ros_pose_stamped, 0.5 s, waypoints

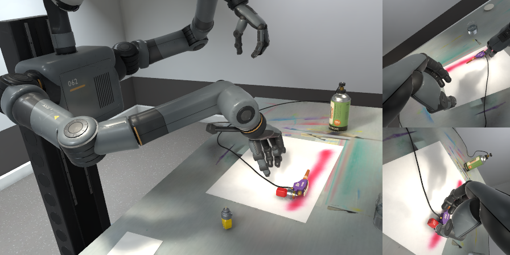R 699 29 92, 28 -4 -96, 2 100 -4, 33, tips 17 22 124, 26 71 124, 6 71 125, -13 40 67. L 554 257 340, -18 -11 -98, -98 -8 19, 31, tips 17 -23 124, 26 -70 125, 6 -70 125, -15 -71 121. Camera 937 -700 545, -50 77 -40, 86 50 -9
right_pose: {position: {x: 0.6989, y: 0.0295, z: 0.0920}, orientation: {x: 0.006, y: 0.990, z: -0.021, w: 0.143}}
right_gripper: {position: 0.0327}
right_thumb: {thumb_x: 0.0170, thumb_y: 0.0221, thumb_z: 0.1239}
right_index: {index_x: 0.0257, index_y: 0.0713, index_z: 0.1244}
right_middle: {middle_x: 0.0056, middle_y: 0.0713, middle_z: 0.1246}
right_ring: {ring_x: -0.0131, ring_y: 0.0402, ring_z: 0.0667}
left_pose: {position: {x: 0.5540, y: 0.2571, z: 0.3403}, orientation: {x: 0.734, y: -0.671, z: -0.031, w: 0.100}}
left_gripper: {position: 0.0305}
left_thumb: {thumb_x: 0.0166, thumb_y: -0.0230, thumb_z: 0.1237}
left_index: {index_x: 0.0256, index_y: -0.0700, index_z: 0.1247}
left_middle: {middle_x: 0.0056, middle_y: -0.0700, middle_z: 0.1246}
left_ring: {ring_x: -0.0147, ring_y: -0.0712, ring_z: 0.1211}

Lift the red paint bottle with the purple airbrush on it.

right_pose: {position: {x: 0.7065, y: 0.0399, z: 0.0846}, orientation: {x: -0.026, y: 0.988, z: -0.021, w: 0.148}}
right_gripper: {position: 0.0329}
right_thumb: {thumb_x: 0.0170, thumb_y: 0.0219, thumb_z: 0.1239}
right_index: {index_x: 0.0257, index_y: 0.0711, index_z: 0.1245}
right_middle: {middle_x: 0.0056, middle_y: 0.0715, middle_z: 0.1247}
right_ring: {ring_x: -0.0131, ring_y: 0.0405, ring_z: 0.0669}
left_pose: {position: {x: 0.5548, y: 0.2558, z: 0.3396}, orientation: {x: 0.733, y: -0.672, z: -0.032, w: 0.103}}
left_gripper: {position: 0.0310}
left_thumb: {thumb_x: 0.0167, thumb_y: -0.0226, thumb_z: 0.1237}
left_index: {index_x: 0.0253, index_y: -0.0702, index_z: 0.1247}
left_middle: {middle_x: 0.0056, middle_y: -0.0702, middle_z: 0.1247}
left_ring: {ring_x: -0.0151, ring_y: -0.0714, ring_z: 0.1212}
